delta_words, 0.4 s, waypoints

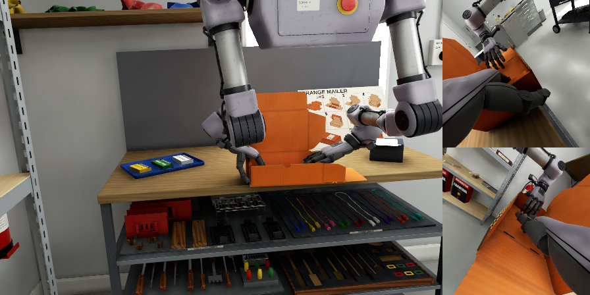R 356 413 1205, -22 98 -1, -98 -22 3, 16, tips 56 104 74, 30 142 98, 5 128 122, -19 130 110, -44 122 85. L 86 401 1199, 7 100 0, -100 7 -4, 29, tips 76 -30 107, 23 -75 123, 5 -73 123, -14 -85 122, -39 -99 105. Base. Camera 1214, -1 23 97, 100 4 0

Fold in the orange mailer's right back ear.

R right 91 up 17 near 7 cw 6 tipright 3 open 11t499500500i500501499m500524481r498513488l500500501 L left 1 down 13 near 1 tipleft 2 open 2t501499500i501498502m500498501r500500500l499497498
